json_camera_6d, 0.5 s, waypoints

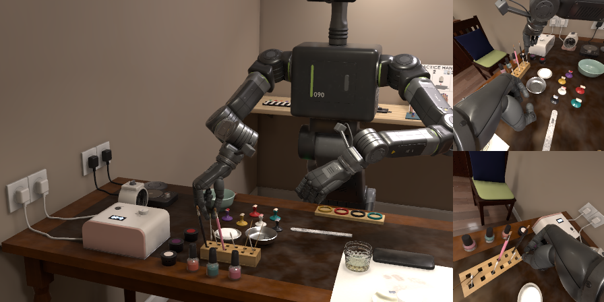R -42 167 1418, 7 99 9, -95 9 -30, 0, tips 15 39 125, 16 56 126, 6 43 73, -10 41 64, -22 39 58. L 226 128 1477, -24 71 66, 88 -13 45, 6, tips 18 -32 107, 18 -62 108, 7 -44 74, -10 -40 66, -22 -39 59. Base. Camera 662, 0 -96 -28
{"right": {"position": [-0.042, 0.167, 1.418], "rotation": [0.305, 0.070, -0.950, -0.950, 0.091, -0.298], "gripper": 0.000, "thumb": [0.015, 0.039, 0.125], "index": [0.016, 0.056, 0.126], "middle": [0.006, 0.043, 0.073], "ring": [-0.010, 0.041, 0.064], "little": [-0.022, 0.039, 0.058]}, "left": {"position": [0.226, 0.128, 1.477], "rotation": [-0.407, -0.693, 0.595, 0.882, -0.128, 0.454], "gripper": 0.006, "thumb": [0.018, -0.032, 0.107], "index": [0.018, -0.062, 0.108], "middle": [0.007, -0.044, 0.074], "ring": [-0.010, -0.040, 0.066], "little": [-0.022, -0.039, 0.059]}, "base": [0.000, 0.000, 0.000]}

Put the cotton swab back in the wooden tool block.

{"right": {"position": [-0.046, 0.169, 1.412], "rotation": [0.304, 0.070, -0.950, -0.950, 0.091, -0.298], "gripper": 0.000, "thumb": [0.015, 0.041, 0.124], "index": [0.016, 0.055, 0.125], "middle": [0.006, 0.043, 0.073], "ring": [-0.010, 0.041, 0.064], "little": [-0.021, 0.039, 0.058]}, "left": {"position": [0.226, 0.128, 1.477], "rotation": [-0.407, -0.693, 0.595, 0.882, -0.128, 0.454], "gripper": 0.006, "thumb": [0.018, -0.032, 0.107], "index": [0.018, -0.062, 0.108], "middle": [0.007, -0.044, 0.073], "ring": [-0.010, -0.041, 0.065], "little": [-0.022, -0.040, 0.058]}, "base": [0.000, 0.001, 0.000]}
